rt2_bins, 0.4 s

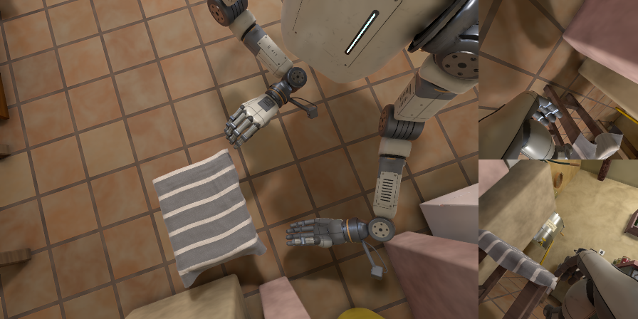R 303 -45 302, 82 -12 -57, 56 -9 82, 48, tips 15 15 124, 21 78 126, 4 78 125, -13 79 121, -28 81 110. L 436 237 255, 66 -75 7, -14 -3 99, 46, tips 15 -17 125, 21 -77 126, 4 -78 125, -12 -78 122, -27 -80 109. Camera 431 51 977, -12 -10 -99, -60 80 -1

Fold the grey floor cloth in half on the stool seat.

0 127 127 128 126 127 130 132 128 130 128 128 126 128 128 128 128 128 126 128 128 125 127 129 128 128 130 123 126 139 128 125 128 128 129 128 128 128 128 128 130 128 128 129 128
